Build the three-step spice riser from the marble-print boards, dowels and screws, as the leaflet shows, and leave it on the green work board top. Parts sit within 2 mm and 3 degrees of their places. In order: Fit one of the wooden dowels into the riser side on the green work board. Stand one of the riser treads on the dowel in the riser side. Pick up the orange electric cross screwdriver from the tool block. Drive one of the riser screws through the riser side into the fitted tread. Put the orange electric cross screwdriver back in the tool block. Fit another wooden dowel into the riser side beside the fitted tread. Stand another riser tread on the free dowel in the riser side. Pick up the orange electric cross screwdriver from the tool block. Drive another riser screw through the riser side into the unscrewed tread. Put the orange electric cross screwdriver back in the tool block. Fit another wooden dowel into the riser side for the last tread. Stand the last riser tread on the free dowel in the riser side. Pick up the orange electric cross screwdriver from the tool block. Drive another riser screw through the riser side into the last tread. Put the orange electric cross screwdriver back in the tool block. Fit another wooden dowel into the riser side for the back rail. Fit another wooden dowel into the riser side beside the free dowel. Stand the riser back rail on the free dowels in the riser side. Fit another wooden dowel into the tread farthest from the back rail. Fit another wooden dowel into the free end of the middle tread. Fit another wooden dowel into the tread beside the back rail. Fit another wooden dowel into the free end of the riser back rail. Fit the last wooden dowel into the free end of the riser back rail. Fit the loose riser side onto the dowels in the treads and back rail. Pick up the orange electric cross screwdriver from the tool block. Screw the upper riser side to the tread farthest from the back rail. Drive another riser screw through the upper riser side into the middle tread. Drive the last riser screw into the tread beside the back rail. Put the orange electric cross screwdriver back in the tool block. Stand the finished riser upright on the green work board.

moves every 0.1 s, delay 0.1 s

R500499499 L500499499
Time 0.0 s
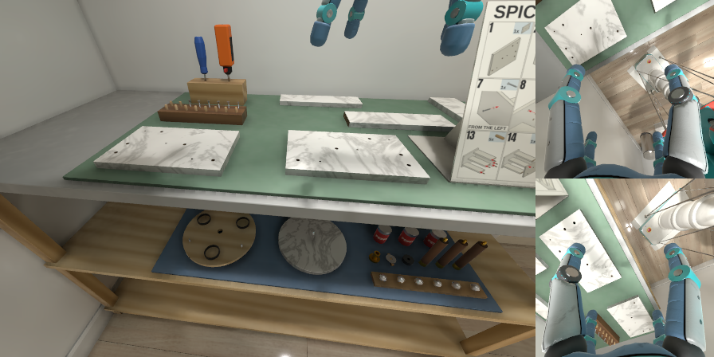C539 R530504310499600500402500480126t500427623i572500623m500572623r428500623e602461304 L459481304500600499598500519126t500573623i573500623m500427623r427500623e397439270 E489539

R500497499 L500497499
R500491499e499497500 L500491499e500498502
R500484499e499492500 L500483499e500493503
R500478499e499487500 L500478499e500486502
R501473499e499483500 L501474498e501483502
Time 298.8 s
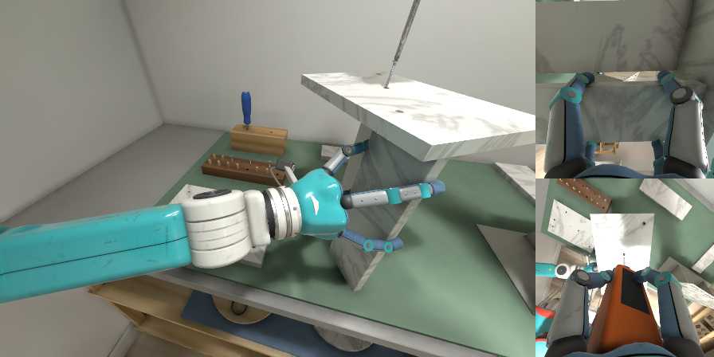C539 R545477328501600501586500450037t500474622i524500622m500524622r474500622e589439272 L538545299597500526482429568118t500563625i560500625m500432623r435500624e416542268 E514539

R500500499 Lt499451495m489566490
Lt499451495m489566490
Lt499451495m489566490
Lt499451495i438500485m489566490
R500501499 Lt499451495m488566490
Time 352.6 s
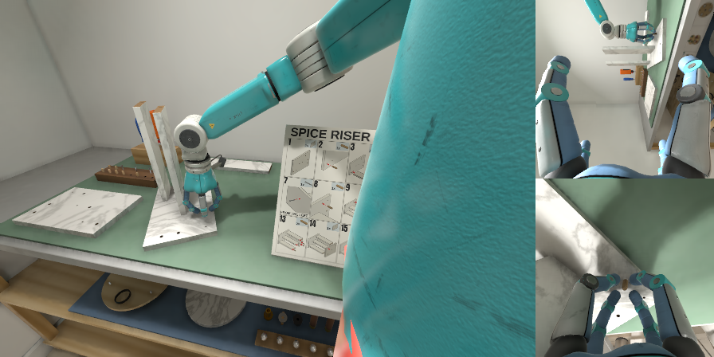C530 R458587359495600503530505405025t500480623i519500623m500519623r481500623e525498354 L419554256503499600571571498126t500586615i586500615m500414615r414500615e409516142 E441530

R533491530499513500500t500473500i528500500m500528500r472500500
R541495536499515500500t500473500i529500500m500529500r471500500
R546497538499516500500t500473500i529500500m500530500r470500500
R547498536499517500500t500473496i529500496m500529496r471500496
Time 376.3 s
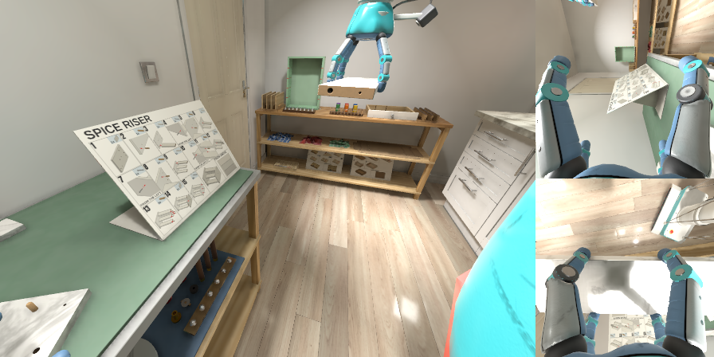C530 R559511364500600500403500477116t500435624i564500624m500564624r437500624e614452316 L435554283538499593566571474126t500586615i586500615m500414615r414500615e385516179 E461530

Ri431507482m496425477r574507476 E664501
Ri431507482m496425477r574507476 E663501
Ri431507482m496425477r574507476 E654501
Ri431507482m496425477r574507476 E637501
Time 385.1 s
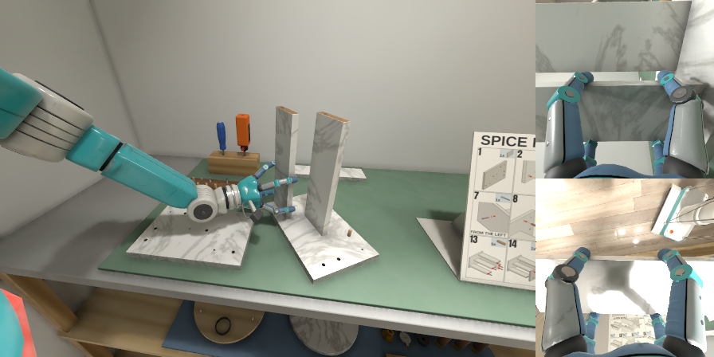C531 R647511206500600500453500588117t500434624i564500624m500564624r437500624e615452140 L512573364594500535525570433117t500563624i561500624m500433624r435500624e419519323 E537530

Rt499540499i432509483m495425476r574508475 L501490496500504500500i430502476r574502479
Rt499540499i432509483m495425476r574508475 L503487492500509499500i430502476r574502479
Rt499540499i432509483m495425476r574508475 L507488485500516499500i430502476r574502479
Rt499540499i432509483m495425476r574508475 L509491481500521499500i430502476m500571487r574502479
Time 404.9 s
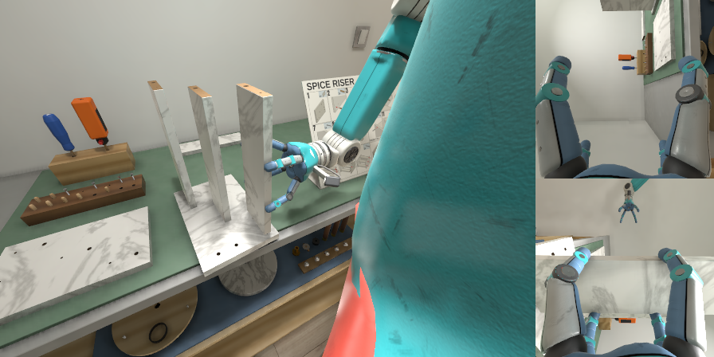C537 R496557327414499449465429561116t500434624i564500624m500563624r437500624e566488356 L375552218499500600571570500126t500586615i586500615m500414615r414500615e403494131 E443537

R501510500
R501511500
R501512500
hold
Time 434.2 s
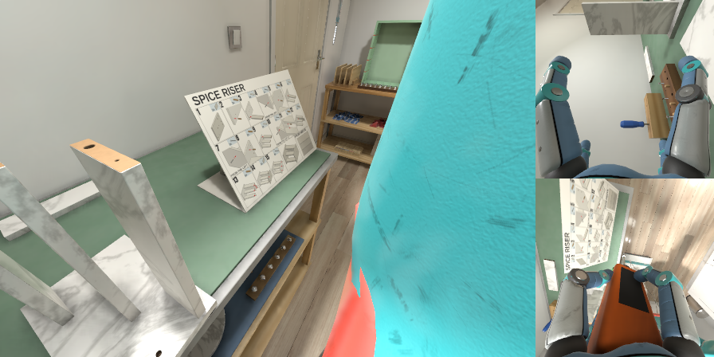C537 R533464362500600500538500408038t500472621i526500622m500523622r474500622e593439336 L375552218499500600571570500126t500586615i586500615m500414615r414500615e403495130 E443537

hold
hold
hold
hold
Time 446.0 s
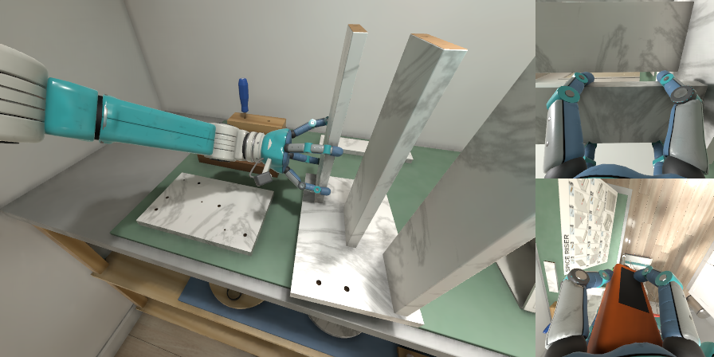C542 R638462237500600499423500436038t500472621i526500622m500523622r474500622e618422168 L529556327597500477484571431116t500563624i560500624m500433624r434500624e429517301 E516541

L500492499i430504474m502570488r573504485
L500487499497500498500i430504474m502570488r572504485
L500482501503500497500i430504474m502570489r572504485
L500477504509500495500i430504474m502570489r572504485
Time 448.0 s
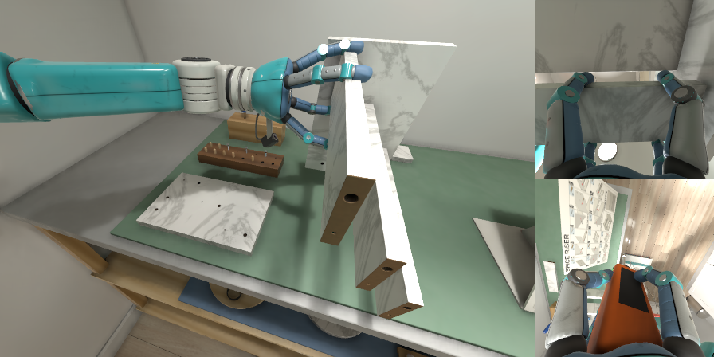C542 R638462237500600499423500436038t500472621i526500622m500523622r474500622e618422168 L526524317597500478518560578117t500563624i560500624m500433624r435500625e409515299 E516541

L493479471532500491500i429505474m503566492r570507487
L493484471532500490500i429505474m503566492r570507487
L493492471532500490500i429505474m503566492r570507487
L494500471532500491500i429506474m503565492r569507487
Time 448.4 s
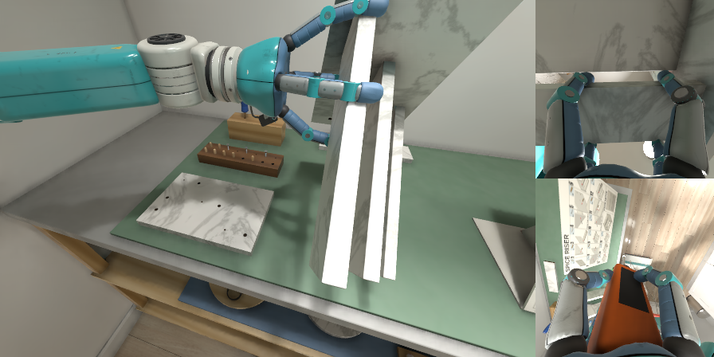C542 R638462237500600499423500436038t500472621i526500622m500523622r474500622e618422168 L523517306598500478522515596117t500563624i560500624m500433623r435500625e403515296 E516541

L494511471532500491500i429506473m503565492r569507486
L494520472534500490500i429506473m503565492r569507487
L494531473534500491500i429506473m503565492r569507487
L494537475533500491500i429506474m503565493r569507487
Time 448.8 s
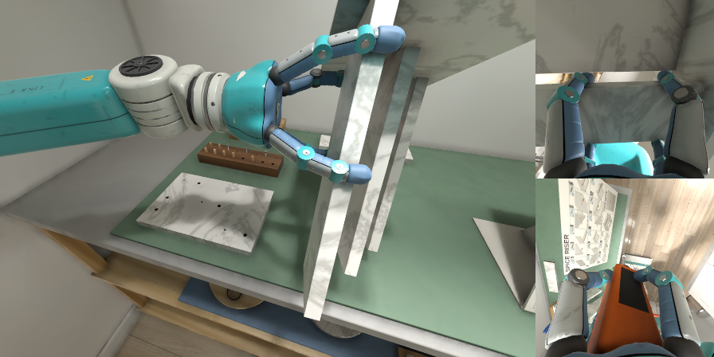C542 R638462237500600499423500436038t500472621i526500622m500523622r474500622e618422168 L521523295598500478521468592117t500563624i560500624m500432623r435500625e399523287 E516541

L495538479527500493500i429506473m503565493r569508487
L497532484521500494500i429506473m503565493r569508487
L499522491514500495500i429506473m503565493r569508487
L499516495508500497500i429506473m503564493r569508487
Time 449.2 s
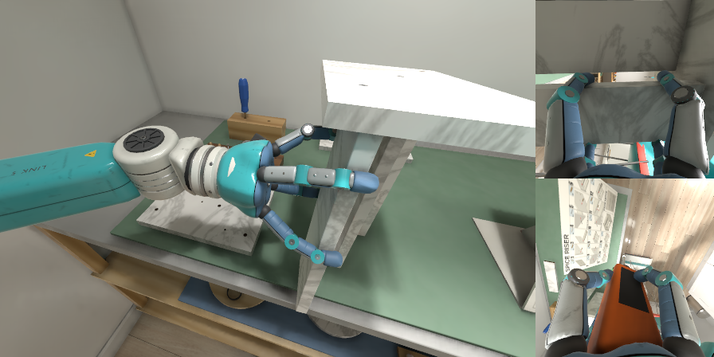C542 R638462237500600500423500436038t500472621i526500622m500523622r474500622e618422169 L519539287598501479516434574117t500563624i559500624m500432623r435500625e400535271 E516541

L499508498i429506473m503564493r569508487
L499503499i429506473m503564493r569508487
L500502499i429506473m503564494r569508488
L500501499500500500500i429506473m503564494r569508488
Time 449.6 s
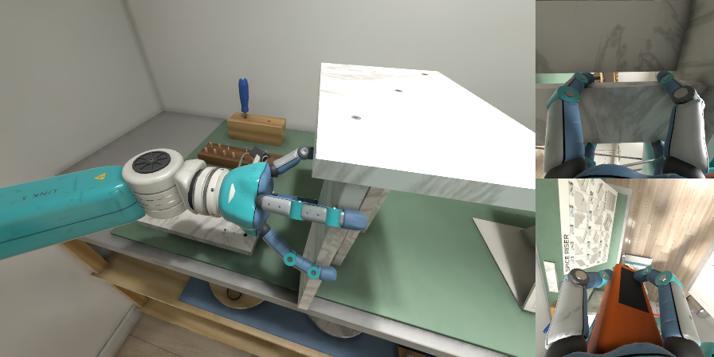C542 R638462237500600500423500436038t500472621i526500622m500523622r474500622e618422169 L519544286598499479514429569117t500563624i559500624m500432623r434500624e402538266 E516541

Li429506473m503563494r569508488
Li429506473m503563494r569508488
Li429507473m503563494r569508488
Li429507473m504563494r569508488
L501499500i429507473m504563494r568509488
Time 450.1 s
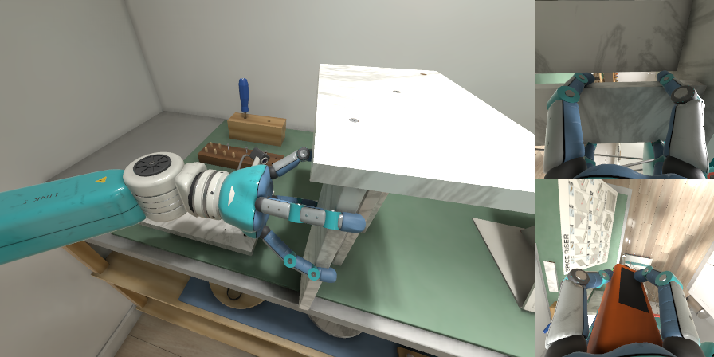C541 R638462237500600500423500436038t500472621i526500622m500523622r474500622e618422169 L519544286598498479513429569117t500562624i559500624m500432623r434500624e402539265 E516541

Li429507473m504563494r568509488
R500499499 Li429507473m504562494r568509488
R500505499 Li429507473m504562495r568509488
R500512500 Li429507473m504562495r568509488
R500523500 Li428507473m504562495r568509488
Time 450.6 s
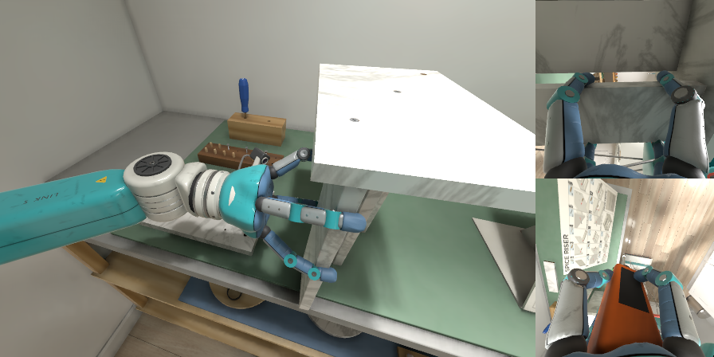C541 R638463237500600500423500436038t500472621i526500622m500523622r474500622e618422168 L519544286598498479513429569117t500562624i559500624m500432623r434500624e402539265 E516541

R500533500 Li428507473m504562495r568509488
R501542499 Li428507473m504562495r568509488
R501547500 Li428507472m504561495r568509488
R499543504 Li428507472m504561495r568509488
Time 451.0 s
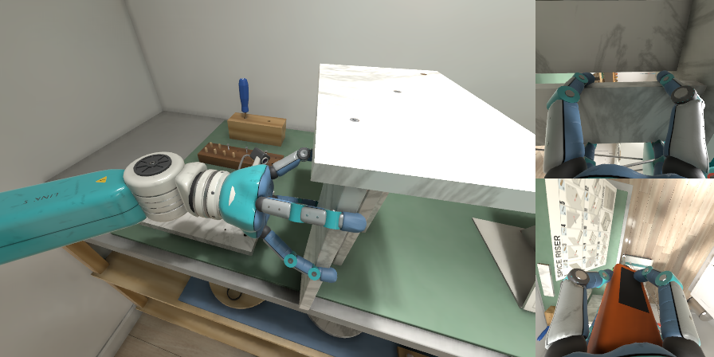C541 R638478237500600500423500436038t500472621i526500622m500523622r474500622e618423167 L519544286598498479513429569117t500562624i559500624m500432623r434500624e402539265 E516541

R498537510 Li428507472m504561495r568509488
R497529521 Li428507472m504561495r568510488
R495522533 Li428507472m504561495r568510488
R493515541 Li428507472m504561495r567510488
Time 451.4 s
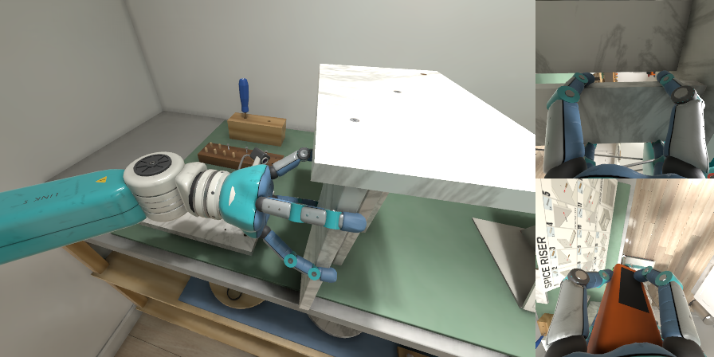C541 R637495242500600500423500436038t500472621i526500622m500523622r474500622e624427172 L519544286598498479513429569117t500562624i559500624m500432623r434500624e402539266 E516541

R493510544 Li428507472m504560495r567510488
R493508546500500501500e533568547 Li428507472m504560496r567510489
R492507548e522561554 Lt500449493i428508472m504560496r567510489
R487505547500498500500 Li428508472m504560496r567510489
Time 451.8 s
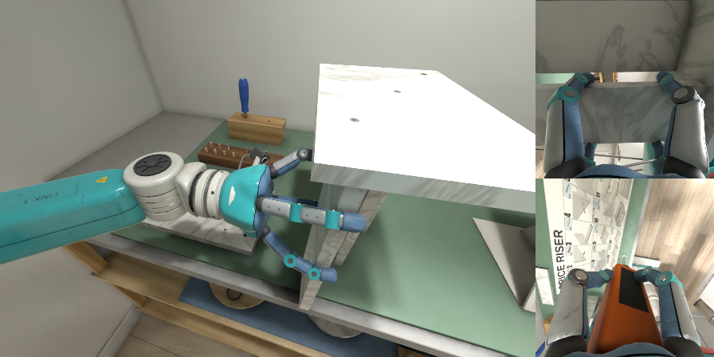C541 R635501261500600500423500436038t500472621i526500622m500523622r474500622e640451188 L519544286598498479513429569117t500562624i559500624m500432623r434500624e402539266 E516541

R482501541500497500500 Li428508472m504560496r567510489
R474493536500493500500e497513546 Li428508472m504560496r567510489
R466486532501490500500e494497541 Li428508472m504560496r567510489
R461481529501488500500e492486536 Li428508472m504559496r567510489
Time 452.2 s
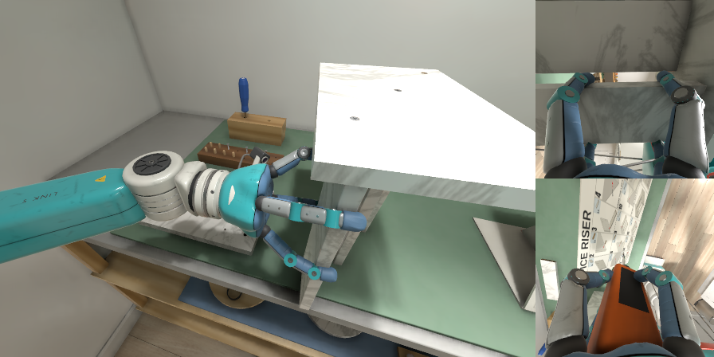C542 R627501279500600499427499432038t500472621i526500622m500523622r474500622e642465211 L519544286598498479514429569117t500562624i559500624m500432623r434500624e402538266 E516541

R459479526501487500500e489482537 Li428508472m504559496r567511489
R458478526500486500500e486481538 Li428507472m504559496r567511489
R456477527500486501500e483479538 Li428507472m504559496r567511489
R456477527501486501500e480479537 Li428507472m504559496r567511489
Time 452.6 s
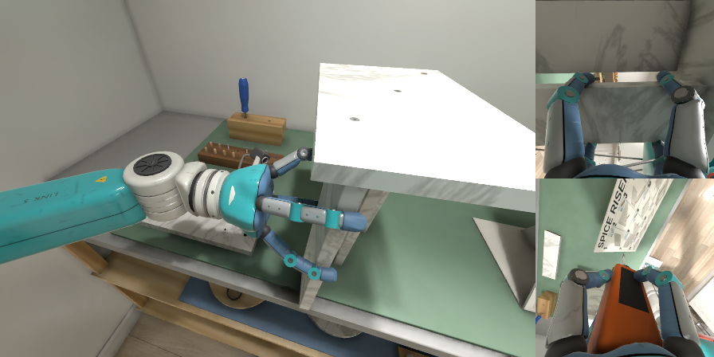C542 R610494292500600499441500419038t500472621i526500622m500523622r474500622e638458227 L519544286598498479513429569117t500562624i559500624m500432623r434500624e402539265 E516541

R458477526501487500500e478481535 Li428507472m504559496r567511489
R458477526501487500500e474478535 Li428507472m504559496r567511489
R456476527501486500500e470479535 Li428507472m504559496r567511489
R456477526500486500500e467480533 Li428507472m504559497r567511489
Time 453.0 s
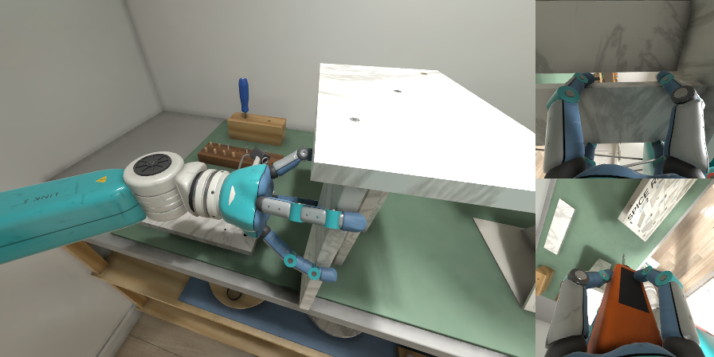C542 R591485304500600500459500409038t500472621i526500622m500523622r474500622e628449244 L519544286598498479513429569117t500562624i559500624m500432623r434500624e402539265 E516541

R457478525500486501500e465480530 Li428507472m504559497r567511489
R458477526501486501500e462481528 Li428507472m504559497r567512489
R457477526501486500500e458480526 Li428507472m504559497r567512489
R460479524501487500500e457482524 Li428507472m504558497r567512489
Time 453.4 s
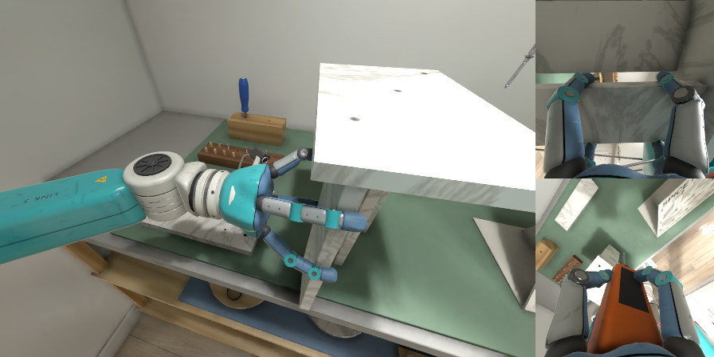C542 R573476316500600499479499402038t500472621i526500622m500523622r474500622e612441257 L519544286598498479513429569117t500562624i559500624m500432623r434500624e402539265 E516541

R466481520501489500500 Li428507472m504558497r567512489
R476486514501492500500 Li428507472m504558497r566512489
R485490509501495500500 Li428507472m504558497r566512489
R493494503 Li428507472m504558497r566512489
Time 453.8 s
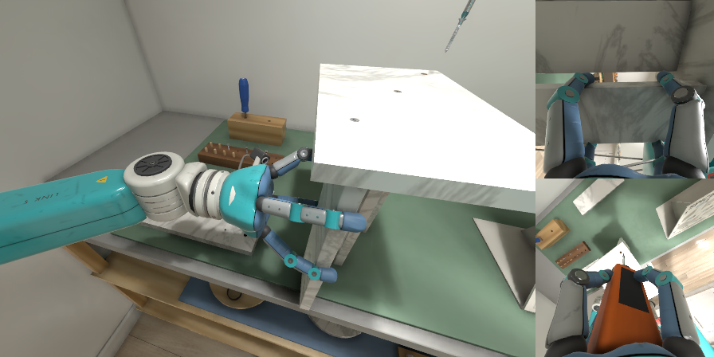C542 R558469325500600500495500400038t500472621i526500622m500523622r474500622e596435266 L519544286598498479513429569117t500562624i559500624m500432623r434500624e402539265 E516541

R498496500 Li428507472m504558497r566512489
Li428507472m504558497r566512489
Li428507472m504558497r566513489
Li428507472m504558497r566513489
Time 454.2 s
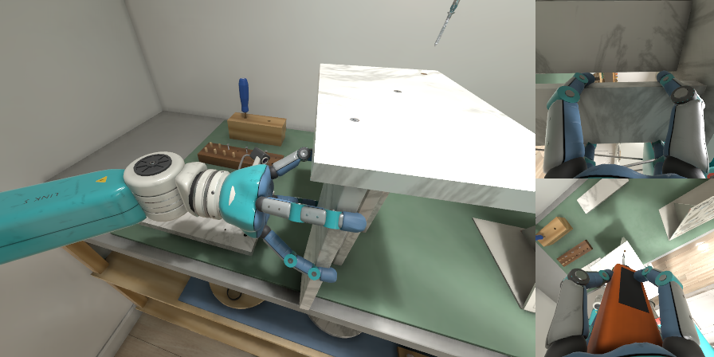C542 R556468326500600500497500400038t500472621i526500622m500523622r474500622e593435267 L519544286598498479513429569117t500562624i559500624m500432623r434500624e402539265 E516541

Li428507472m504558497r566513489
Li428507472m504558497r566513489
Li428507472m504558497r566513489
Li428507472m504557497r566513489
Li428507472m504557497r566513489
R500500499 Li428507472m504557497r566513489
R500502498 Li428507472m504557497r566513489
R501507498 Li428507472m504557497r566513489
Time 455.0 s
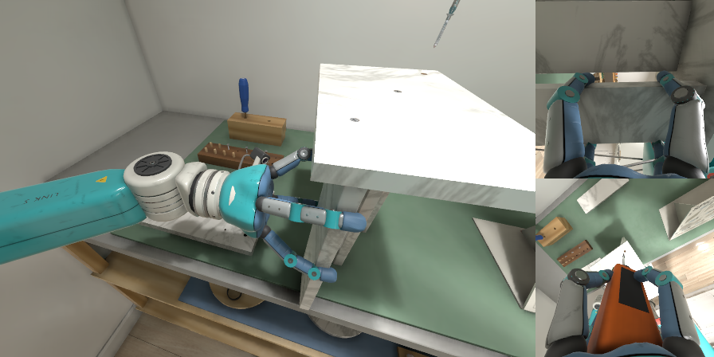C542 R556469326500600500497500400038t500472621i526500622m500523622r474500622e593435267 L519544286598498479513429569117t500562624i559500624m500432623r434500624e402539265 E516541

R502512498 Li428507472m504557497r566513489
R502513498499499501500 Li428507472m504557497r566513489
R501509498 Li428507472m504557497r566513489
R500504498500500500500 Li428507472m504557497r566513489
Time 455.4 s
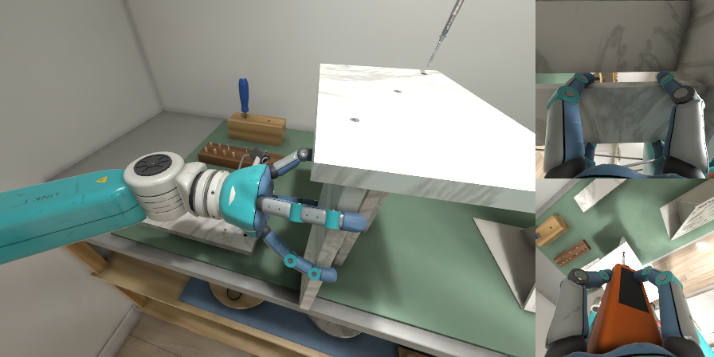C542 R557475326499600499498499400038t500472621i526500622m500523622r474500622e596438267 L519544286598498479513429569117t500562624i559500624m500432623r434500624e402539265 E516541

Li428507472m504557497r566513489
Li428507472m504557497r566513489
Li428507472m504557497r566513489
Li428507472m504557497r566513489
Li428507472m504557497r566513489
R500498499 Li428507472m504557497r566513489
R500500499 Li428507472m504557497r566513489
R500502499 Li428507472m504557497r566513489
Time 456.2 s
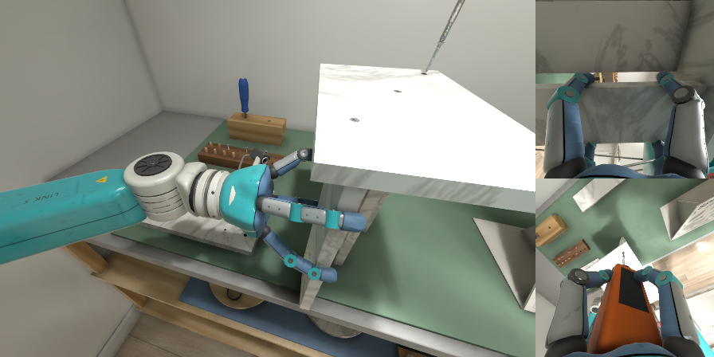C542 R557476326500600499497499400038t500472621i526500622m500523622r474500622e597439267 L519544286598498479513429569117t500562624i559500624m500432623r434500624e402539265 E516541

R500503499 Li428507472m504557497r566513489
R500503499 Li428507472m504557497r566513489
R500501499 Li428507472m504557497r566513489
R500499499 Li428507472m504557497r566513489
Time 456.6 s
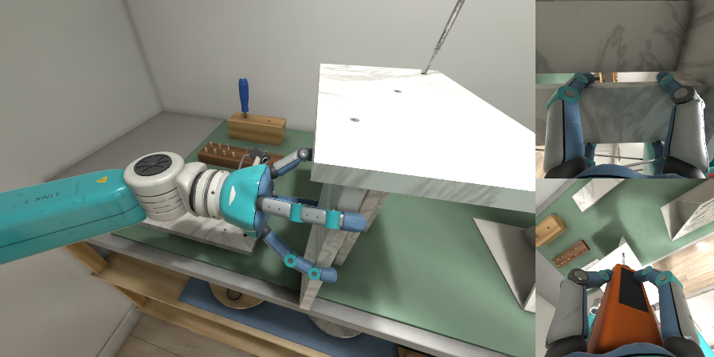C542 R557478326499600499497499400038t500472621i526500622m500523622r474500622e597440267 L519544286598498479513429569117t500562624i559500624m500432623r434500624e402539265 E516541

Li428507472m504557497r566513489
Li428507472m504557497r566513489
Li428507472m504556497r566513489
Lt500448492i428507472m504556497r566513489
Li428507472m504556497r566513489
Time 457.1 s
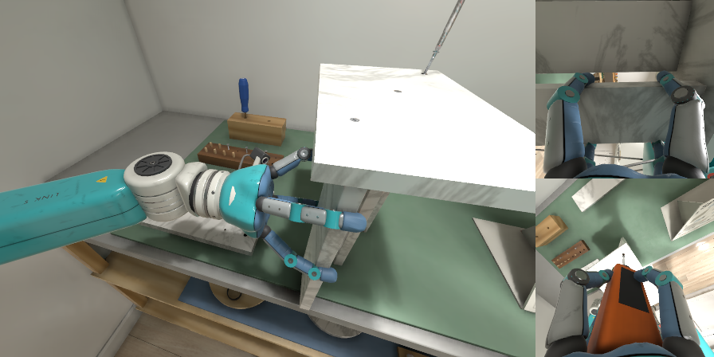C542 R557478326499600499497499400038t500472621i526500622m500523622r474500622e597440267 L519544286598498479513429569117t500562624i559500624m500432623r434500624e402539265 E516541

R500497498 Li428507472m504556498r566513490
R500497497 Li428507472m504556498r566513490
Li428507472m504556498r566512490
Li428507472m504556498r566512490
Li428507472m504556498r566512490
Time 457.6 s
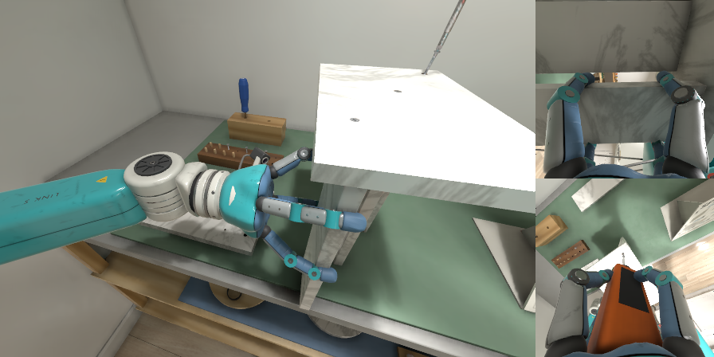C542 R557478325499600499497499400038t500472621i526500622m500523622r474500622e597440267 L519544286598498479513429569117t500562624i559500624m500432623r434500624e402539265 E516541

R499499499 Li428507472m504556498r566512490
R499504499 Li428507472m504556498r566512490
R500510499 Li428506472m504556498r566512490
R500513499 Li428506472m504556498r566512490
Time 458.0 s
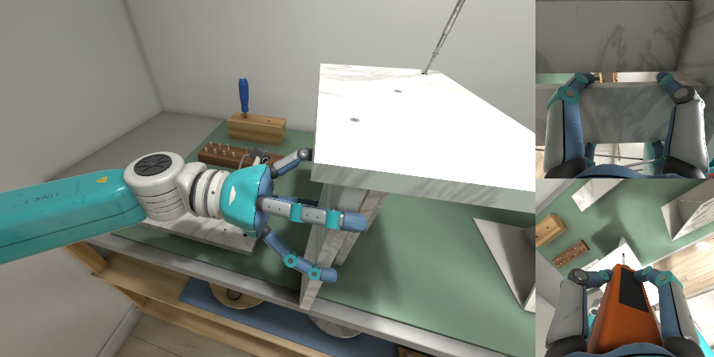C542 R557479325500600499497499400038t500472621i526500622m500523622r474500622e598440267 L519544286598498479513429569117t500562624i559500624m500432623r434500624e402539265 E516541

R500513499 Li428506472m504556498r566512490
R501517498 Li428506472m504556498r566512490
R502521499 Li428506472m505556498r566512490
Rt500536475i453500457 Li428506472m505556498r566512490
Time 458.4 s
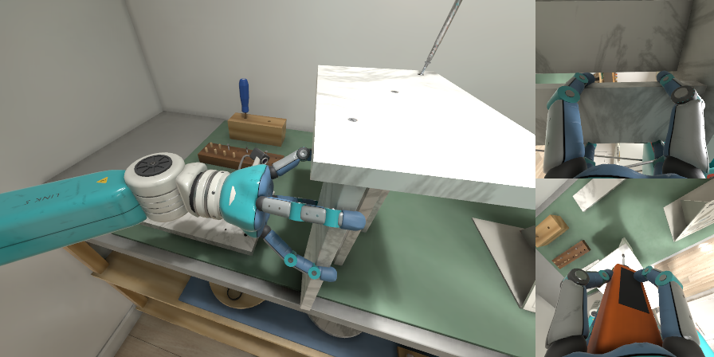C541 R556481326499600502498502400038t500472621i525500622m500523621r474500622e599442267 L519545286598498480513429569117t500562624i559500624m500432623r434500624e403539265 E516541

R503519500 Li428506472m505556498r566512490
Li428506472m505556498r566512490
Li428506472m505556498r566512490
Li428506472m505556498r566512490
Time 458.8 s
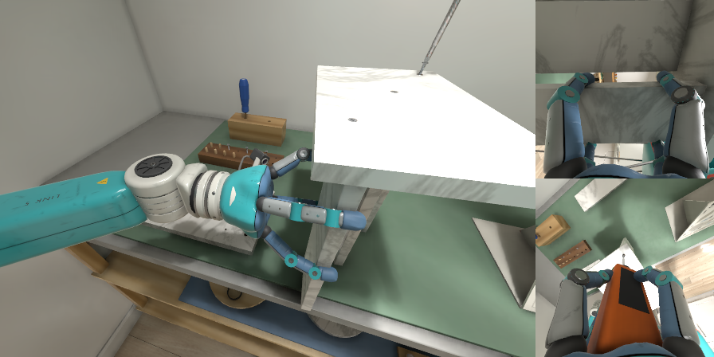C541 R556482326498600502498502400038t500472621i525500622m500523621r474500622e600442267 L519545286598498480512429569117t500562624i559500624m500432623r434500624e403539265 E516541

Li428506472m505556498r566512490
R503519500 Li428506472m505556498r566512490
Li428506472m505556498r566512490
Li428506472m504556498r566512490
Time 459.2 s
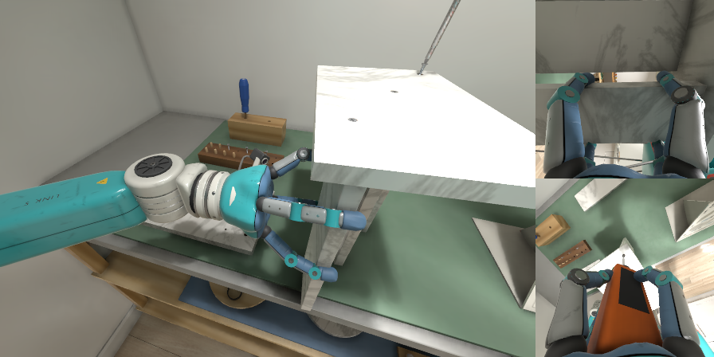C541 R556482326498600502498502400038t500472621i525500622m500523621r474500622e600442267 L519545286598498480513429569117t500562624i559500624m500432623r434500624e403539265 E516541

Li428506472m504556498r566512490
Li428506472m504556498r566512490
Li428506472m504556498r566512490
Li428506472m504556498r566512490
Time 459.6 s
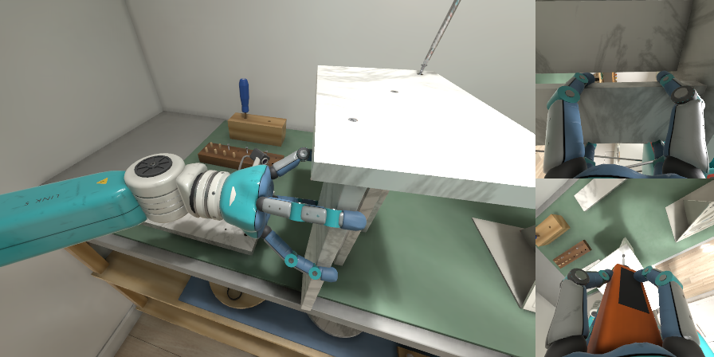C541 R556482326498600502498502400038t500472621i525500622m500523621r474500622e600442267 L519544286598498480513429569117t500562624i559500624m500432623r434500624e403539265 E516541

R502517500 Li428506472m504556498r566512490
R502517500 Li428506472m504556498r566512490
R503518499 Li428506472m504556498r566512490
R503518499 Li428506472m504556498r566512490
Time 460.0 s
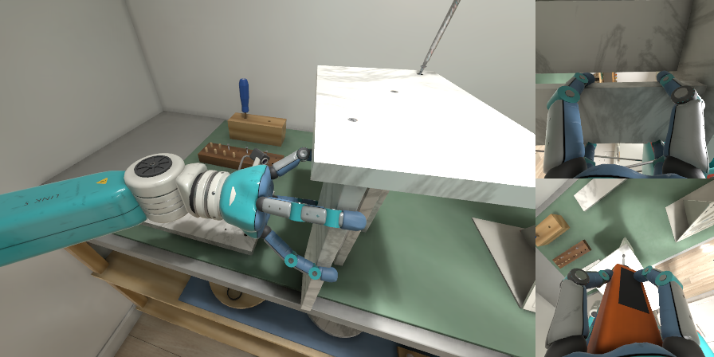C541 R556483326498600502498502400038t500472621i526500622m500523621r474500622e600442267 L519544286598498480513429569117t500562624i559500624m500432623r434500624e402539265 E516541

R503518500 Li428506472m504556498r566512490
R503518500 Li428506472m504556498r566512490
Li428506472m504556498r566512490
R503519500 Li428506472m504556498r566512490
